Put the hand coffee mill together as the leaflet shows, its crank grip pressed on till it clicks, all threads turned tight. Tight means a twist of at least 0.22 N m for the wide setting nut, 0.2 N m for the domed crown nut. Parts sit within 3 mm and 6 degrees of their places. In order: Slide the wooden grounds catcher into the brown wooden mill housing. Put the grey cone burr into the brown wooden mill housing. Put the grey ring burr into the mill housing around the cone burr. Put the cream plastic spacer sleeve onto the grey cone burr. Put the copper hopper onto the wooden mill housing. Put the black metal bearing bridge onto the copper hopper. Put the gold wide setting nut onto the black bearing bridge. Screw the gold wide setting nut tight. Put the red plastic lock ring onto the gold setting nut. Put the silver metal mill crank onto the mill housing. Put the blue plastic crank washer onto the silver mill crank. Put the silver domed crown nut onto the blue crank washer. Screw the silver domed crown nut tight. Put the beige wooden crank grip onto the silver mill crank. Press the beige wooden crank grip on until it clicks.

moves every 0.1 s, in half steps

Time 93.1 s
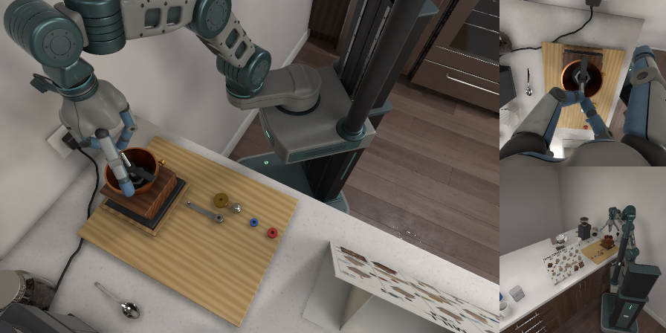C560 R435635341501600500591499541000t500491657i611500648m500507657r383500645e477594393

hold
Rt500502499m500497498
hold
hold
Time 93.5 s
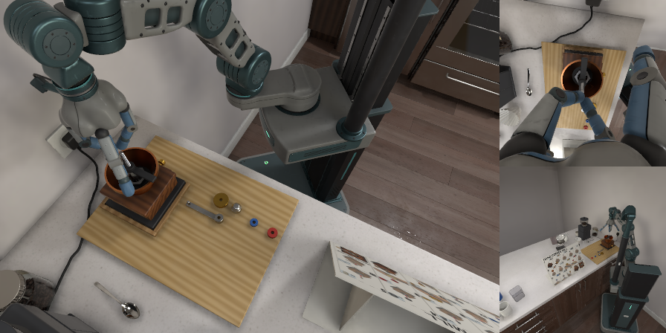C560 R435635341501600500591499541000t500491657i611500648m500507657r383500645e477594393

hold
hold
hold
R529500499494538504500
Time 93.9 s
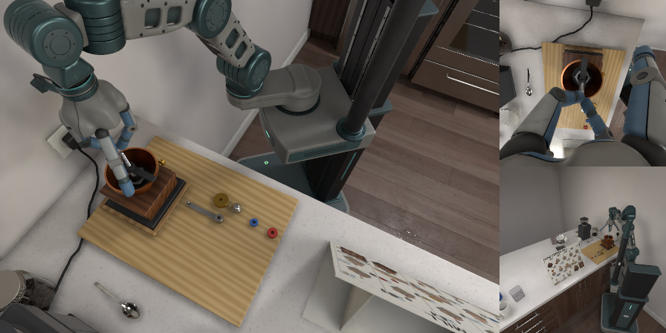C560 R435635341501600500591499541000t500491657i611500648m500507657r383500645e477594393

R558500497489578506500t500497500i502500499m500502500r499500499
R572496499485594504500t500484501i507500495m500516501r496500496
R570498496484594502500t500474502i511500491m500527501r494500495
R564500493484590497500t500477500i510500492m500528500e538486547
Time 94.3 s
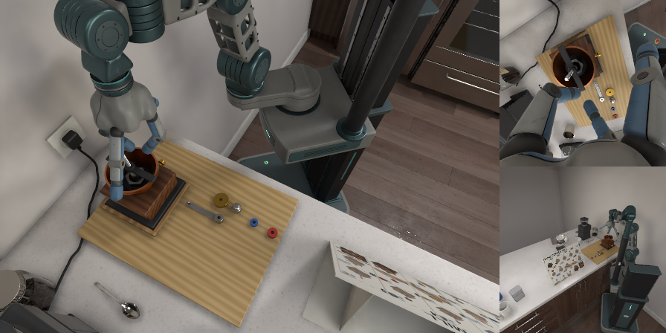C560 R447636340495599491598503480025t500477658i617500644m500520658r380500642e489588404

R563498495485584495500t500485499m500518499r496500496e515498550
R556498501484580493500t500494499e505502553
R555500498482578490500t500498500i501500499m500502500e502504549
R555504494482580486500e504502545
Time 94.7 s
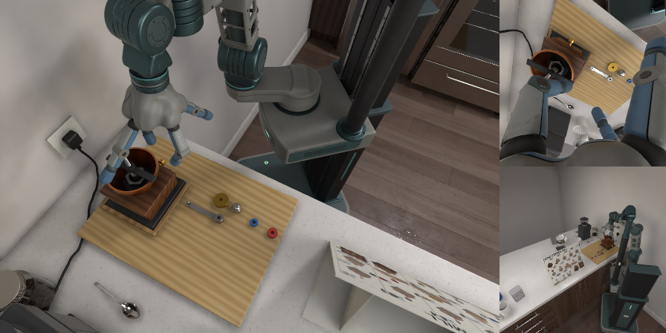C560 R459637339491598483569494428056t500462657i624500638m500537657r376500639e492587414

R553510495479584482500t500501500e509500545
R550520496478588480500
R543530497477590477500t500501500m500499500
R534540497476590476500
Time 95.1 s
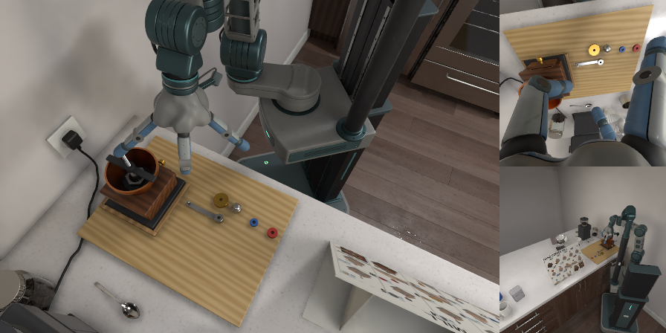C560 R469641338490596474509475404055t500463657i624500638m500537657r376500638e495587423

R525550498476588474500
R518556499475588472500
R513562501474588469500
R511568500475586467500
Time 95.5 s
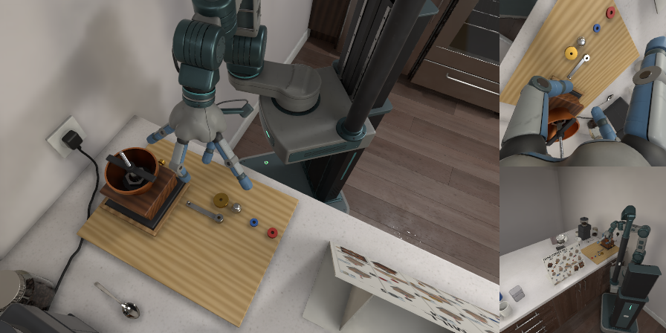C560 R474652337487593465444464425054t500463658i624500638m500536657r376500638e497586431

R509570500475586467500
R511566500480578467500
R513560499492560473500
R514556498507538479500
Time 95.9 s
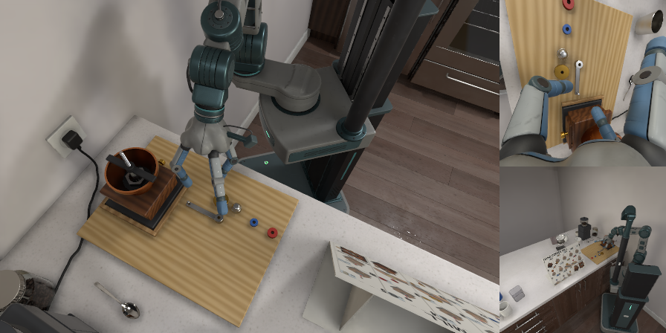C560 R476666337486591460408474472054t500463658i624500638m500536657r376500638e498586431

R516552494522518484500
R518548495530504487500
R519546495533500488500
R522546494535500489500
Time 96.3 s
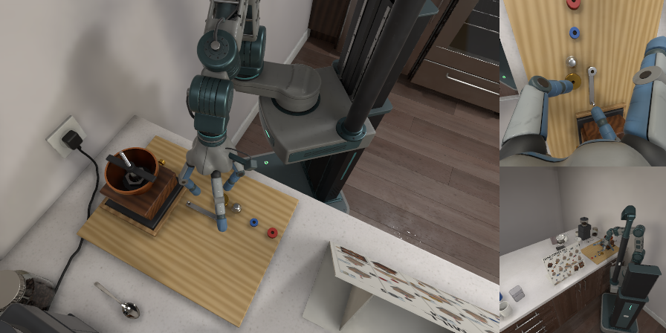C560 R480677337493598479403488477054t500463658i624500638m500536657r376500638e495589417

R522546494536500487500
R518538495531498490500
R510520498e495520463
R504506500504500500500
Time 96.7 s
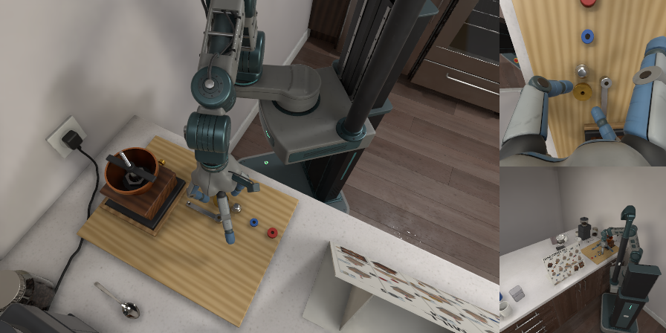C560 R484684336500600500403500475054t500463658i624500638m500536657r376500638e493593403

hold
R498500499500500500500
hold
R498514499
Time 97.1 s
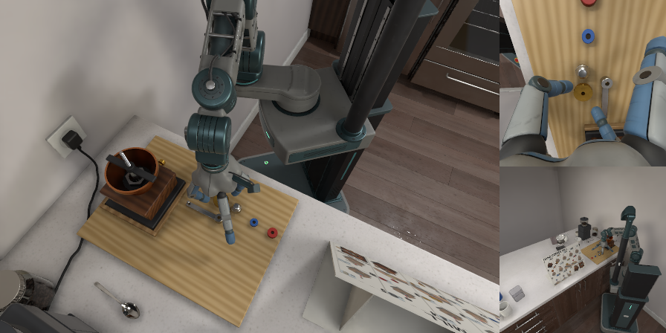C560 R484685336500600500403500475054t500463658i624500638m500536657r376500638e493593403

R499530497
R499528497
R501512498
hold
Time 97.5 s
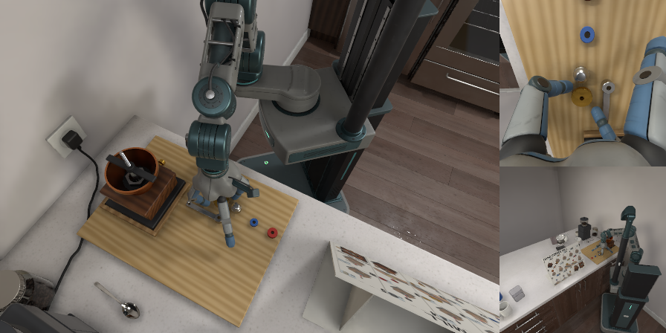C560 R483689336500600500403500475054t500463658i624500638m500536657r376500638e493594401

hold
hold
Rt500505500m500495500
hold
Rt500505500m500495500
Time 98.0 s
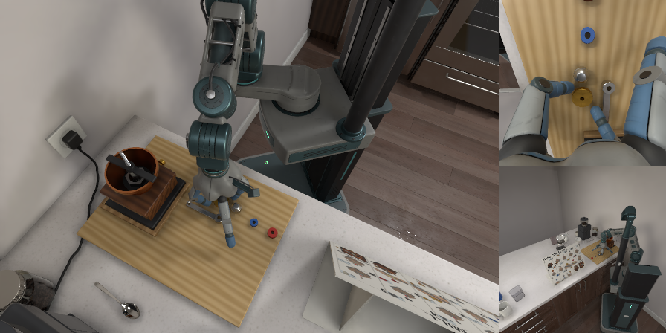C560 R484689336500600500403500475047t500467658i624500638m500533657r376500638e493594401

Rt500505500m500495500
Rt500505500m500495500
Rt500505500m500495500
Rt500505500m500495500
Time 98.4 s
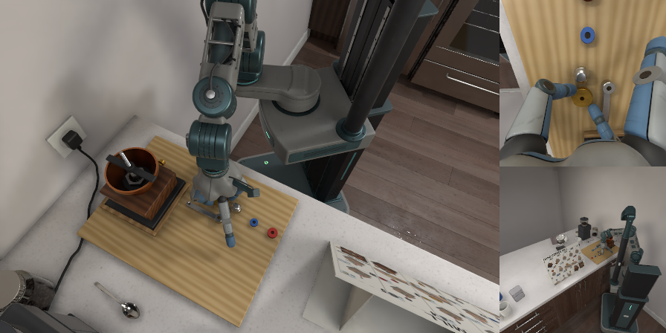C560 R484689336500600500403500475036t500473658i624500638m500528657r376500638e493594401

Rt500505500m500495500
Rt500500499m500495500
Rt500502499m500499499
Rt500506497i499500501m500492496r501500501
Ri497500503r503500503
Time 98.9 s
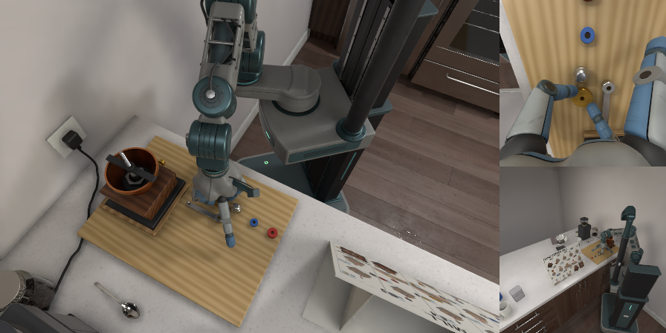C560 R484689336500600500403500475028t500476657i624500638m500523657r376500638e493594401

Ri496500504r504500504
Rt500503499i495500504r504500504
Rt500503499i496500504m500495498r504500503
Rt500504499i496500504m500494498r504500503
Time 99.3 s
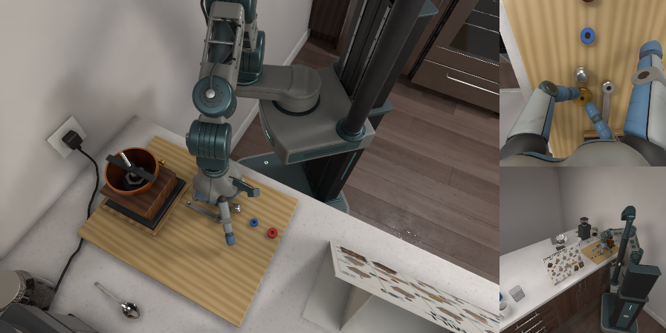C560 R484689336500600500403500475021t500480655i618500643m500520655r382500643e493594401

Rt500504499i494500505m500493497r504500503
Rt500505498i496500503m500491496r507500505
Rt500506498i497500502m500490496r507500505
Rt500506497i498500501m500489495r507500505
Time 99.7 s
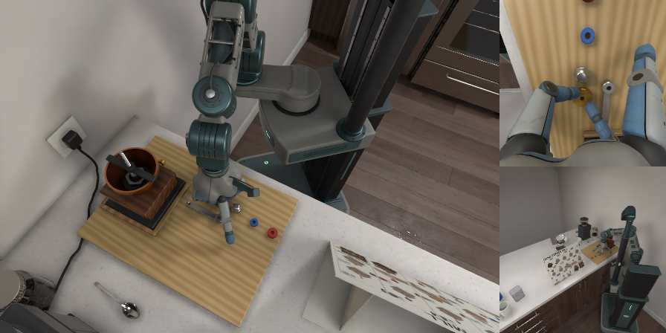C560 R484689336500600500403500475021t500480656i613500647m500520656r389500648e493594401

Rt500507497i498500502m500488494r507500505
R500500500t500508496i494500504m500487493r507500504
R500470500i493500505r504500502
R497428501i496500503r502500501
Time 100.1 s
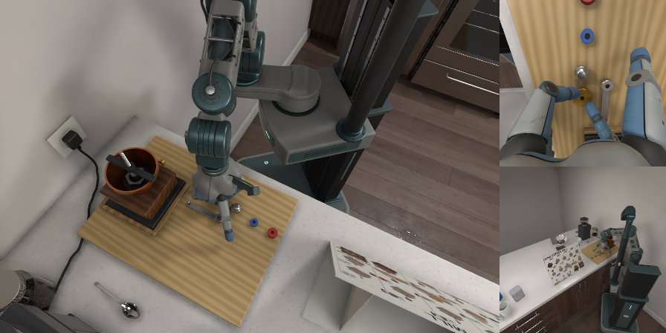C560 R484687336500600500403500475021t500480656i609500650m500520656r396500653e493594402

R495404502500494500500i498500501r504500502
R488404501500486500500i501500499r505500502
R478420499500456500500
R471434502500422500500i498500501r504500502
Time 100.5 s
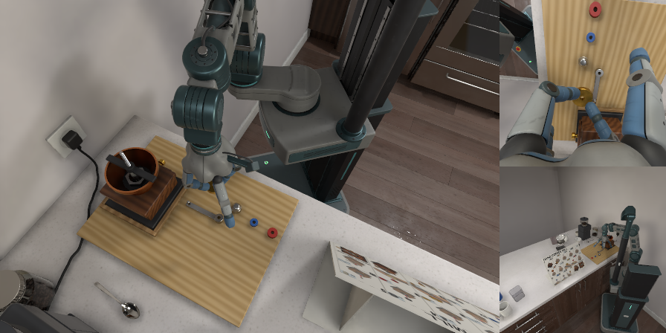C560 R480666336500600499411500454021t500480656i608500651m500520656r400500655e493591407

R463444504502404501500i496500502
R459448504502400501500
R457450503502398501500i496500502
R456448505500398500500i495500502
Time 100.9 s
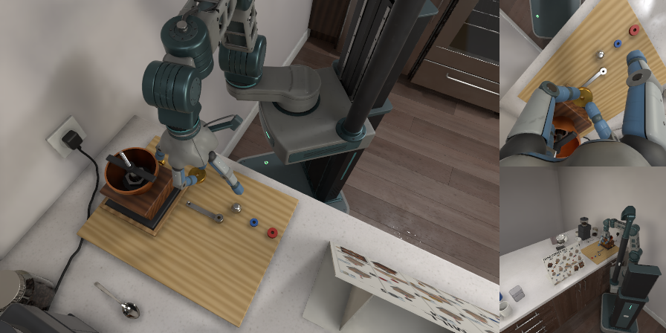C560 R472655337500600500466500406021t500480656i603500653m500520656r402500656e491590407

R456448505500398500500
R456448505499400502500i495500502
R457450503501402503500
R460450502502406501500e504486480
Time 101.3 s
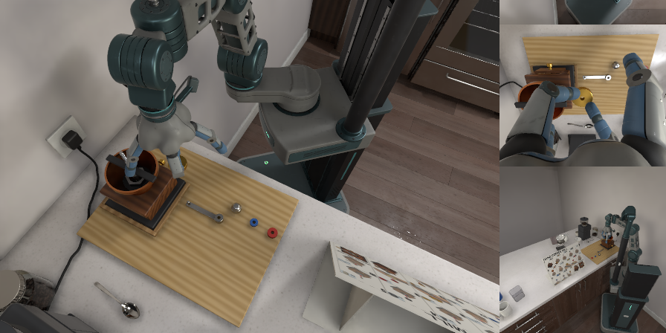C560 R462644338499600500537500407021t500480656i598500655m500520656r402500656e488591405

R458452501500406500500
R457456503500402500500
R447468507502400501500
R440478507502398501500
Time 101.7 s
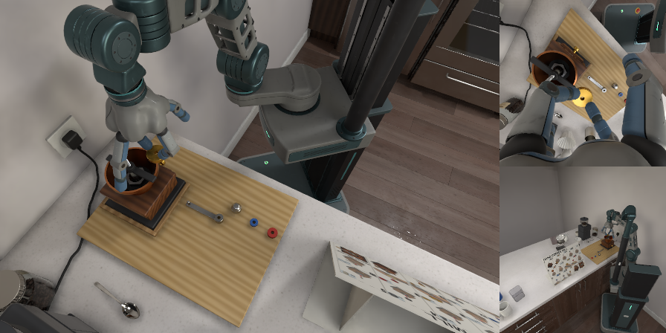C560 R452636339501600500589499455021t500480656i598500655m500520656r402500656e486590401

R442486503499398502500
R438494506499400502500
R435500509499400502500
R432504505499400502500
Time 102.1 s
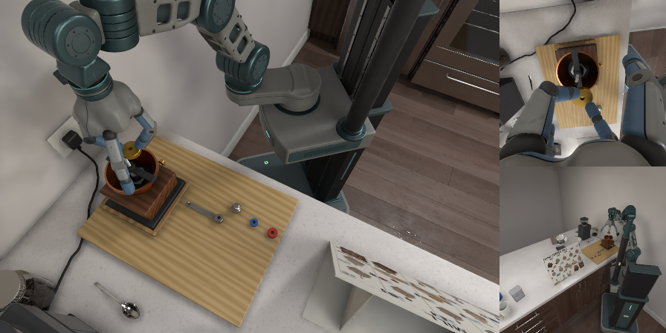C560 R439635340500600500596500528021t500480656i597500655m500520656r402500656e479594396

R450504504499424502500
R477502503499464502500
hold
R502498501
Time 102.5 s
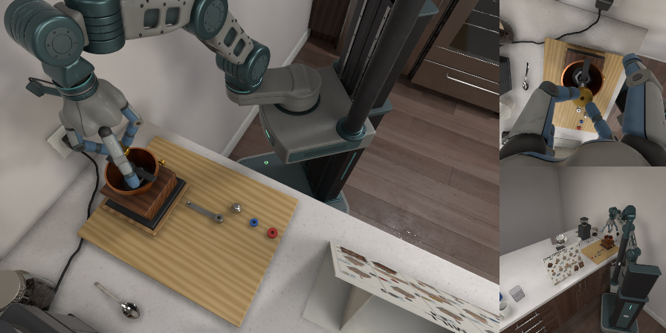C560 R434635341500600500586500551021t500480656i597500655m500520656r402500656e475596394

hold
hold
R500502500
R498504499
R498506499
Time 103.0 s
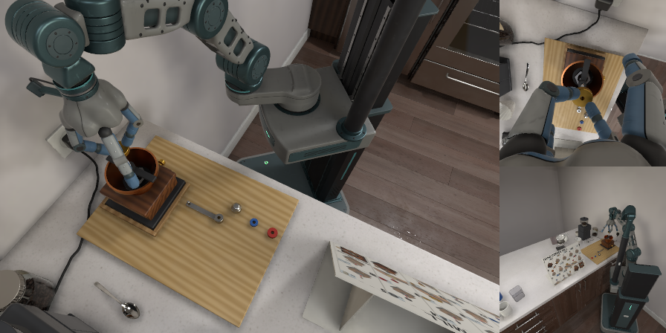C560 R434636341500600499586501551021t500480656i597500655m500520656r402500656e475596395

R500508500
R502508501
R502508501
hold
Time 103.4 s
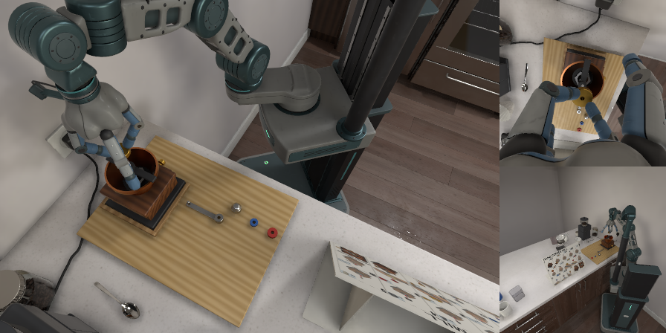C560 R434638341500600500586500551021t500480656i597500655m500520656r402500656e476596395

hold
R500504500
R500530500
R500554500
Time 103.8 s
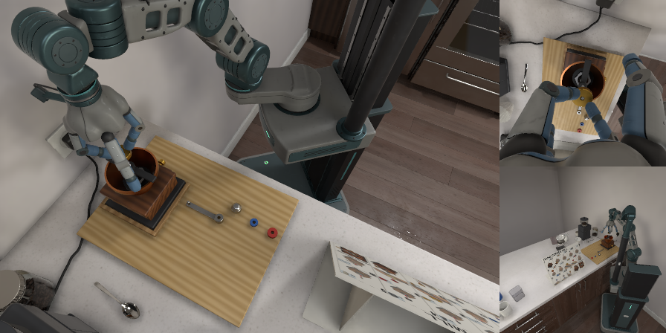C560 R434641341500600500586500551021t500480655i597500655m500520656r402500656e476596396

R499552502
R499534502
R500516500500500500500
hold
